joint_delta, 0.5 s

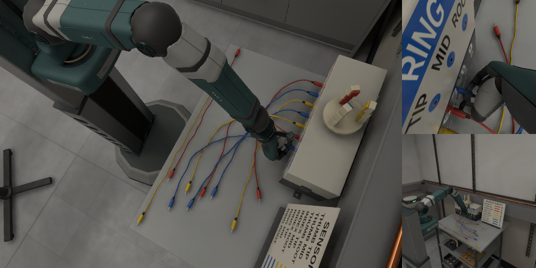R joints 4 69 80 6 117, 726 -19 38, 61 50 -62, -12 -71 -70, 1, tips 18 34 107, 18 55 110, 7 45 62. Torso joints 809. Base. Camera 642 -305 945, -22 25 -94, 94 33 -13

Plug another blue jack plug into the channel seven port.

R500499502499499514t499489501i499512498m500499505 B500500500
